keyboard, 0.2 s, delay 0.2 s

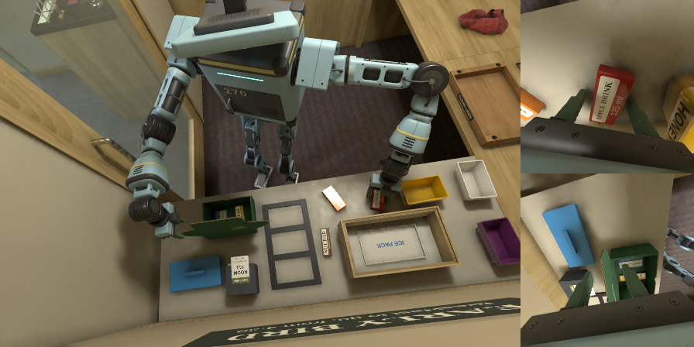R -427 965 204, 16 98 -9, -14 12 98, 52. L 356 1160 359, -7 97 -24, 97 1 -25, 73. Base. Camera 1182, -12 91 39, 99 13 0

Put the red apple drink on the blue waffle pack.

-
